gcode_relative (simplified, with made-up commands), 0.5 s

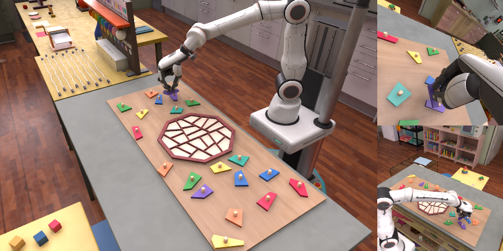R 531 -326 94, 0 -2 -100, 81 -58 1, 2, tips 21 53 177, 34 76 178, 9 76 178, -14 59 86, -30 57 78. Base. Camera 1097 796 797, -41 -69 -60, -85 52 -1

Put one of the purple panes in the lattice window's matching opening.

G91 G1 X67.2 Y131.7 Z0.1 A0.2 B-0.1 C1.6 S0.0
